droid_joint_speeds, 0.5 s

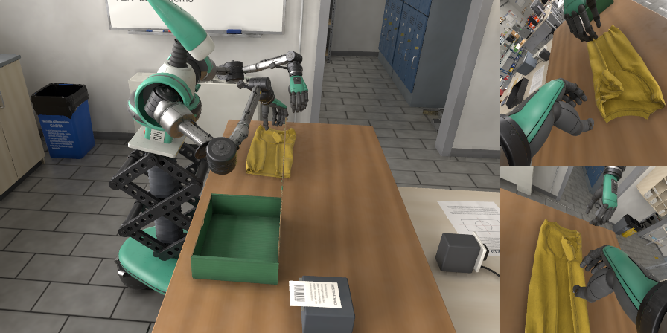R joints 73 37 -53 123 69 -82 16, 434 -5 937, -1 -1 -100, 53 85 -1, 40, tips 15 19 124, 21 74 125, 4 74 125, -13 75 122, -28 77 109. L joints 68 56 -40 95 100 -86 -46, 526 228 923, 1 0 -100, -21 98 0, 40, tips 15 -19 124, 21 -74 125, 4 -75 125, -13 -75 122, -28 -77 109. Torso joints 179. Base. Camera 482 -1511 1597, -7 87 -49, 100 9 1

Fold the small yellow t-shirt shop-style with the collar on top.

[0.09, -0.47, -0.22, -0.28, -0.05, 0.04, -0.17, 0.60, 0.000, 0.002, 0.000, 0.000, -0.003, 0.000, 0.000, -0.003, 0.000, 0.000, 0.000, 0.000, 0.000, 0.000, 0.000, -0.02, -0.04, -0.01, -0.06, 0.04, -0.06, -0.21, 0.59, 0.000, 0.000, 0.000, 0.000, 0.003, 0.000, 0.000, 0.000, 0.000, 0.000, 0.002, 0.000, 0.000, 0.000, 0.000, 0.000, 0.000, 0.000, 0.000]
